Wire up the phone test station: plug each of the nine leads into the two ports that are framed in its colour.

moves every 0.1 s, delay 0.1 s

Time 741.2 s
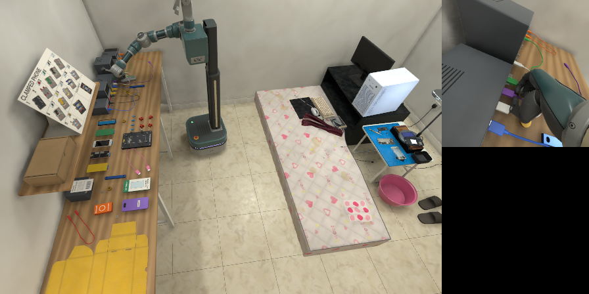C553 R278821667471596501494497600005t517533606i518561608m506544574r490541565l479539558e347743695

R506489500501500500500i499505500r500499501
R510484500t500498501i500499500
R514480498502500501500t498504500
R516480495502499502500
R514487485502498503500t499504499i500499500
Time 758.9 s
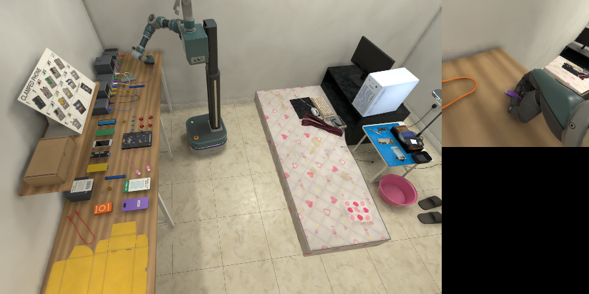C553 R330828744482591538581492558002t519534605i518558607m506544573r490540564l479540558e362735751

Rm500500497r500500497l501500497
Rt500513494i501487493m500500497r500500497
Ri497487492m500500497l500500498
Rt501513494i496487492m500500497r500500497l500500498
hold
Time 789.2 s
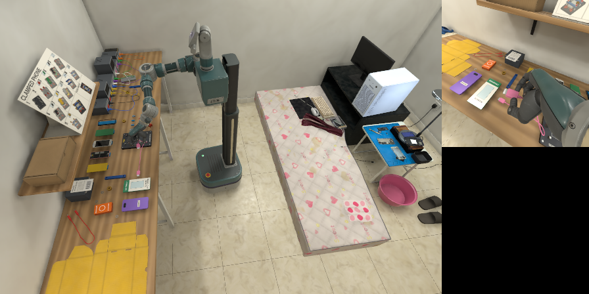C553 R373772463504587452403492477008t518531606i518562609m506545562r490543556l478542551e381729573

R496439511495509498500t500506497i502492496
R496441510495509499500t500505497
R498442509495509500500t499504498i501494497
R499445509494509500500t500504498
R499446510493510500500
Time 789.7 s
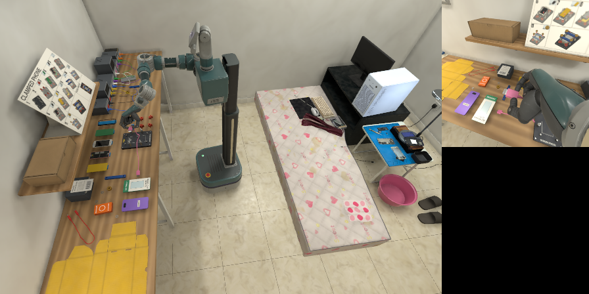C553 R371739468496581442400492496008t518531606i518562609m506545562r490543556l478542551e381715577

R499448510493511500500
R500449510493511500500
R500453512494512500500
R500457516495514501500
R499461519496517501500
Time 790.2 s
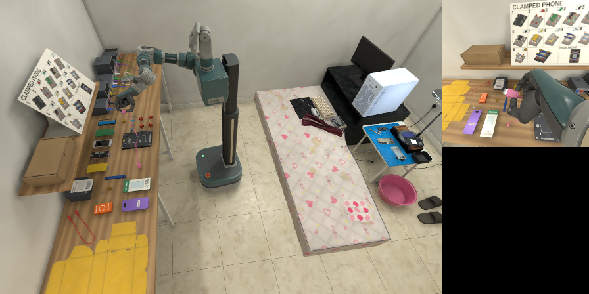C553 R369717474483575436402492517008t519531606i518562609m506545562r490543556l478542551e383703579

R499465521497518501500t500504497
R499471521498518501500
R499475519498516501500e510474502
R499481514498512500500t500505497i502492496e511474504
R500487510499508500500t499504498i501493497e509480504
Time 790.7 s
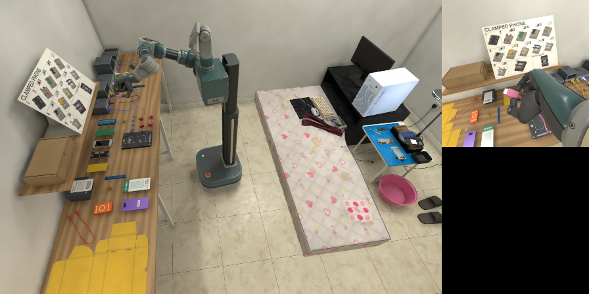C553 R368702484464571439411492544008t519531606i518562609m506545562r490543556l478542551e388690579

R500494505500505500500e505490502
Rt500504498
hold
hold
hold
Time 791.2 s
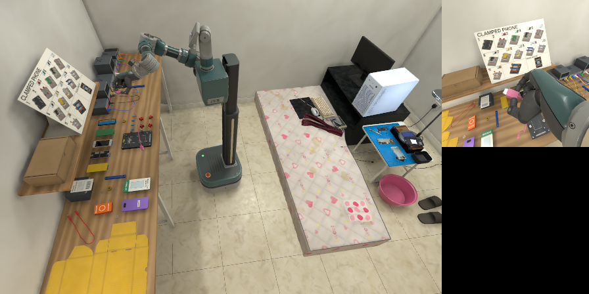C553 R367700486462571441413493548008t519531606i518562609m506545562r490543556l478542551e389687580

hold
hold
R503500499
hold
hold
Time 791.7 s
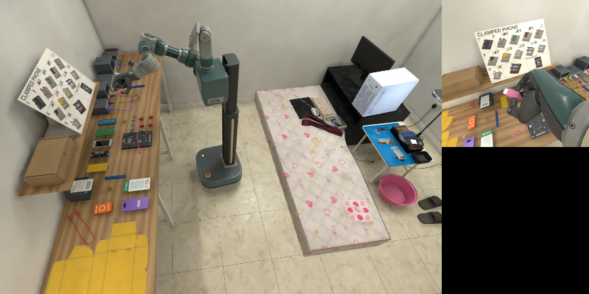C553 R367700486462571441413493548008t519531606i518562609m506545562r490543556l478542551e389687579

hold
hold
B500499500
B500495500
B500488500
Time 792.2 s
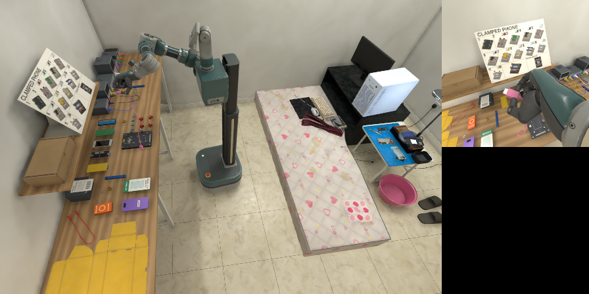C553 R367701486462571441413492548008t519531606i518562609m506545562r490543556l478542551e389687580

B501480500
B501473500
B501466500
B501460499
B502455499
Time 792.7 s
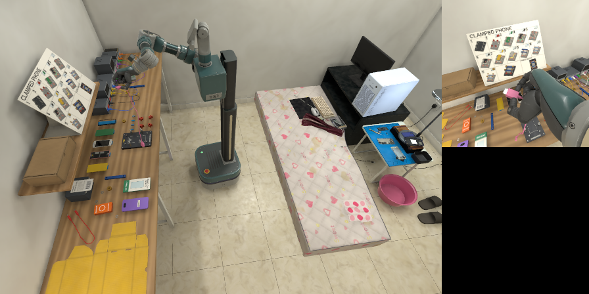C553 R363701500462571441413492548008t519531606i518562609m506545562r490543556l478542551e385687594

B502450499
B502446500
B501443500
B502440500
B502438500
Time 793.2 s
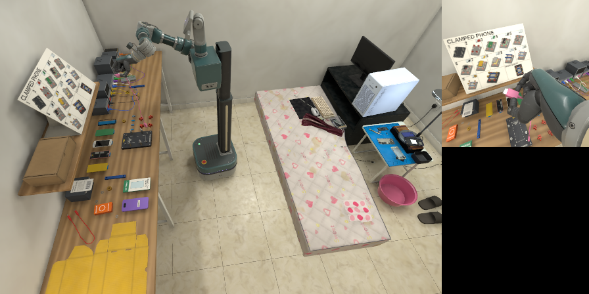C553 R355700527461571441413493548008t519531606i518562609m506545562r490543556l478542551e377687621

B502437500
B502438499
B502439499
B502440499
B502443500
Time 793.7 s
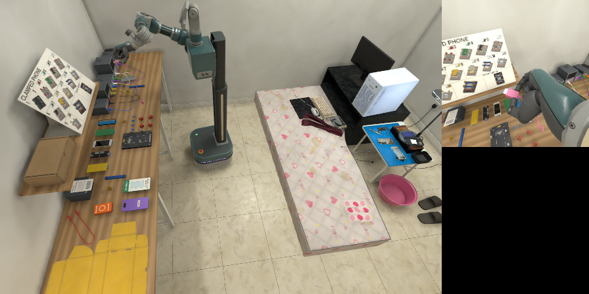C553 R346700558461571441413493548008t519531606i518562609m506545562r490543556l478542551e369687651

B502446500
B502450500
B501455500
B501461500
B501467500
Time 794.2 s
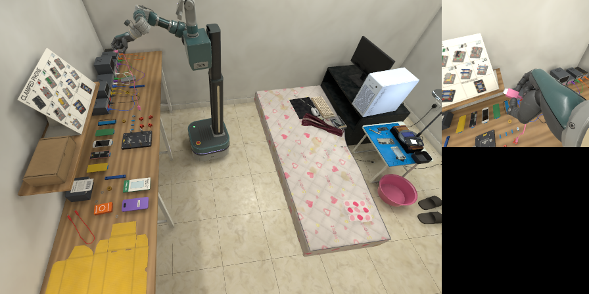C553 R339700584461571441413493548008t519531606i518562609m506545562r490543556l478542551e362687675

B501474500
B501481500
B500488500
hold
hold
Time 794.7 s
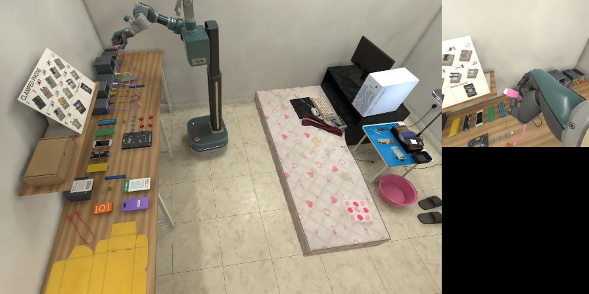C553 R337700591461571441413493548008t519531606i518562609m506545562r490543556l478542551e359687684

hold
hold
hold
hold
hold
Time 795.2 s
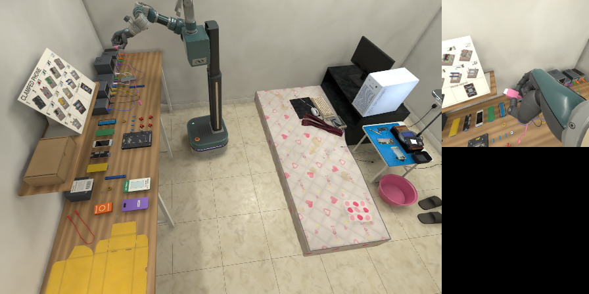C553 R337700590461571441413493548008t519531606i518562609m506545562r490543556l478542551e359687684

hold
hold
hold
R501500507e501495509
R500501516e503490520
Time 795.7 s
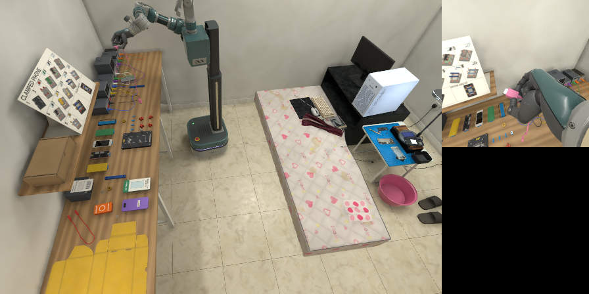C553 R337701591461571441413493548008t519531606i518562609m506545562r490543556l478542551e359686685

R499501531500501500500
R498502543
R496503556500502500500
R495504563500502500500
R495504566501502500500t500505496
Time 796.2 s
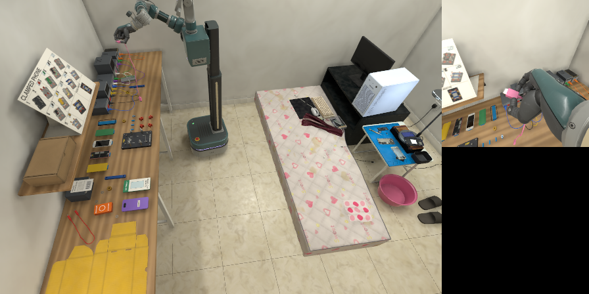C553 R335702615460571442414493550008t519531606i518562609m506545562r490543556l478542551e359687708

R496504566501502500500t500506496i501492497
R496504565501502500500t500507496i501491496
R496504565500502500500t500508495i502490495
R495503565500503500500t500507496i502491496
R495503566t500506496i501492496
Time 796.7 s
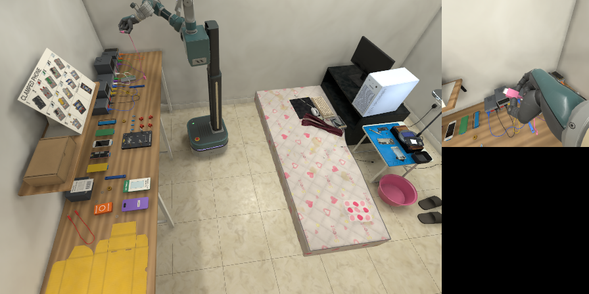C553 R332704649458571443416493553008t519531606i518562609m506545562r490543556l478542551e368697740

R495503566501502500500t500504497i501494497e538527559
R495504566501502500500
R496503565501503500500t500505497i501493497
R495504565t500504497i501494497
R495503566500502501500
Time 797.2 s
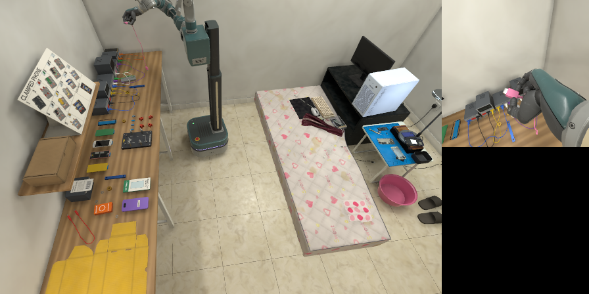C553 R330707684456571445418493556008t519531606i518562609m506545562r490543556l478542551e389712767

R495503567500503501500
R495503566i501493497
R495503565500503500500t500506497i502492497
R495503566t499505497i501493497
R495503566501503501500t499506497i501492497
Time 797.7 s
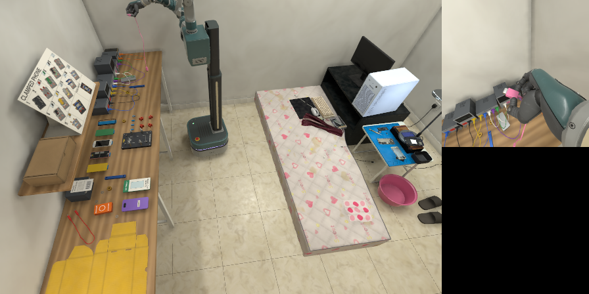C553 R327709718454571447420493559008t519531606i518562609m506545562r490543556l478542551e415725778

R495504565t500505497i501493497e537518506
R495505561500502501500t500506497i501492497e530516504
R495509551500502501500t501507496i502491496e524513502
R495515538t501508495i502490495
R495519520t500509495i502489495
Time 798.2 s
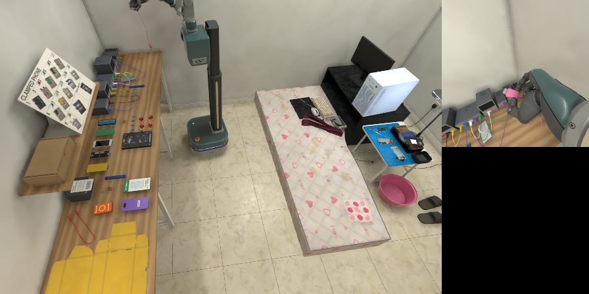C553 R324715748452571448422492562008t519531606i518562609m506545562r490543556l478542551e429732780

R494524505501501499500t500511494i502488494
R493527491501502499500t500507496i502491496
R491529482501503499500t500504497i501494497
R490529473502505499500
R488529468502506498500
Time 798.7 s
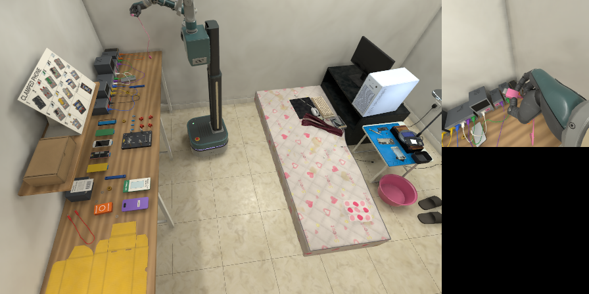C553 R320728743451573452424492565008t519531606i518562609m506545562r490543556l478542551e431731780

R487530463502507498500
R487532462502508497500
R487535460503509497500
R487538459503509496500
R488540458503510496500
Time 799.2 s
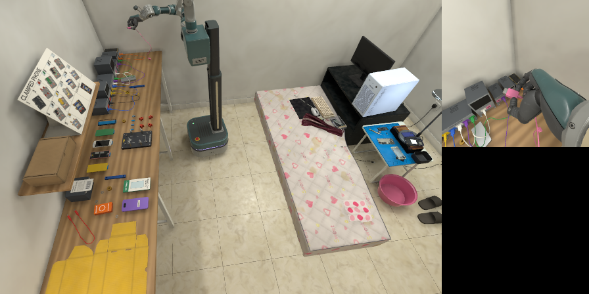C553 R313745725449577462434492574008t519531606i518562609m506545562r490543556l478542551e415726779

R488541459503510496500
R487542461503510497500
R487544463503510497500
R487546466502510496500
R486547468502511496500
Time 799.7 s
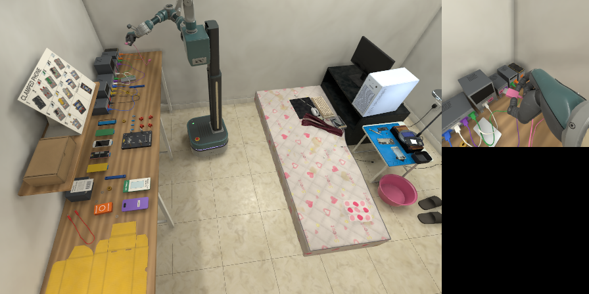C553 R305767706448582475447492585008t519531606i518562609m506545562r490543556l478542551e387727767

R485548470502511496500e452501462
R485548471503510496500e455501457
R483545477503511496500i501493497
R484547483502511495500t500506497i502492497
R481545493501511495500t500505497i501493497
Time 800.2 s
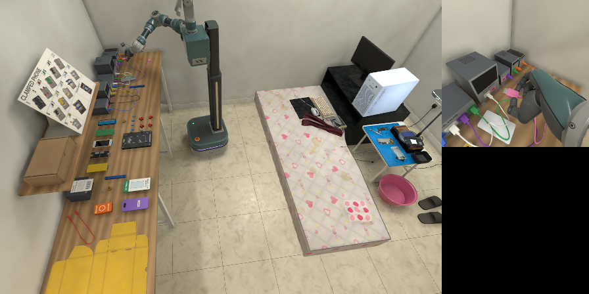C553 R296792694450586488464491593008t519531606i518562609m506545562r490543556l478542551e366731746

R479543501501511496500t500506497i501492497
R477541509501511496500t500507496i501491496
R477540514501511496500t500508495i502490495
R479535516501510496500t500509495i502489495
R483529513501508496500t500511494i502488494
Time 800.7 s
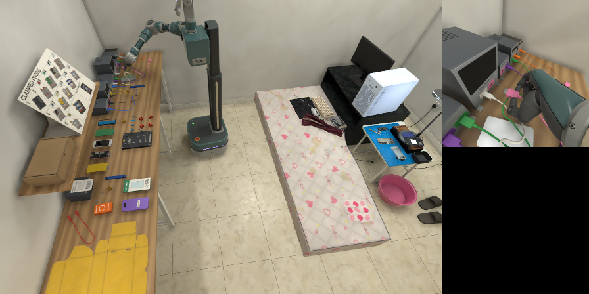C553 R284815700456590500483492598008t519531606i518562609m506545562r490543556l478542551e359741733

R488520509501506497500
R493513506501504499500
R497506503t500509495i502489495
Rt500505497i501493497
R501499499500500500500t500504497i501494497
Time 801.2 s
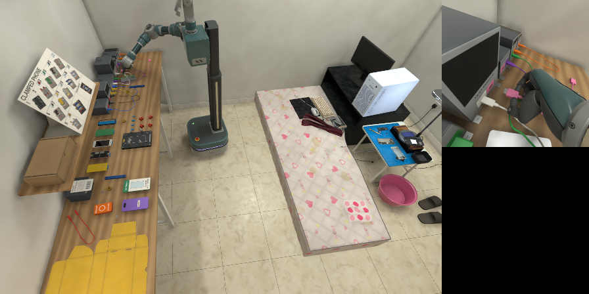C553 R281820703458591503487491599008t519531606i518562609m506545562r490543556l478542551e358745729

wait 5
R501499500
hold
R500498500
hold
hold
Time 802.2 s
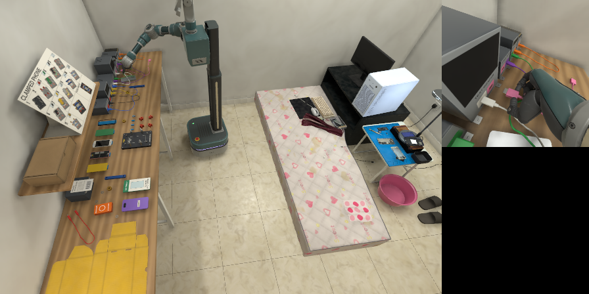C553 R281820703458591503487491599008t519531606i518562609m506545562r490543556l478542551e357745728

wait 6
R502499499
hold
hold
hold
R498500499498500500500
R494500498495500500500
R490500498492500499500
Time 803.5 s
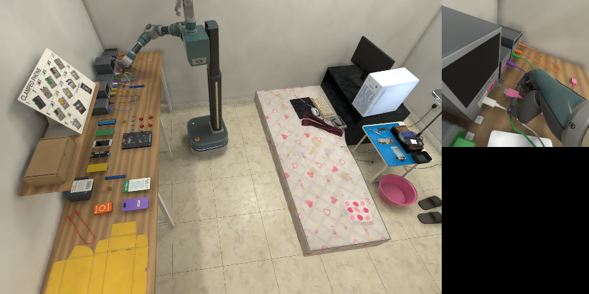C553 R279821702459591499487496599008t519531606i518562609m506545562r490543556l478542551e357745728

R488500498490500499500
R489500498490500499500
R493500498493500500500
R496499499496500500500
R500499499
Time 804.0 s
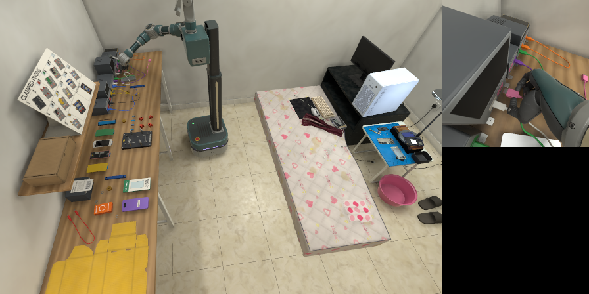C553 R274821701460591488487508599008t519531606i518562609m506545562r490543556l478542551e358745729

hold
hold
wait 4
R499499499
R498500499
R497500498
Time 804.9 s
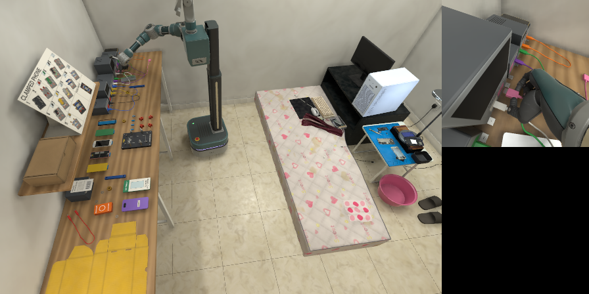C553 R274821701460591487488508599008t519531606i518562609m506545562r490543556l478542551e358745728

R496500498500501500500
R496499498500502500500
R497499498500503500500
Rt501505498i502492497
Rt502506497i502491496
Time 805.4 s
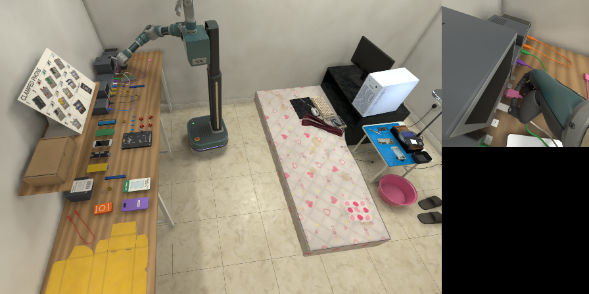C553 R272821701460591488491508599008t517532605i518563609m506545562r490543556l478542551e357746726

R499500499t502507496i502489495
Rt502508496i501488495
Rt502509496i502487494
Rt503510495
Ri503487493
